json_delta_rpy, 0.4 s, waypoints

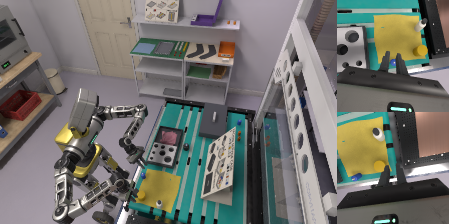R 480 -250 142, 31 1 -95, 4 -100 0, 18. L 458 -32 135, 56 -18 -81, -31 -95 0, 18. Base. Camera 848 -678 1370, -21 67 -71, 96 27 -4

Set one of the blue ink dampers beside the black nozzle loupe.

{"right": {"position": {"x": -0.2, "y": -0.2, "z": 0.1}, "rotation": {"roll": 0.1, "pitch": 0.0, "yaw": -0.4}}, "left": {"position": {"x": -7.3, "y": -6.9, "z": -3.6}, "rotation": {"roll": 0.7, "pitch": 3.1, "yaw": 2.0}, "grip": 0.49}}
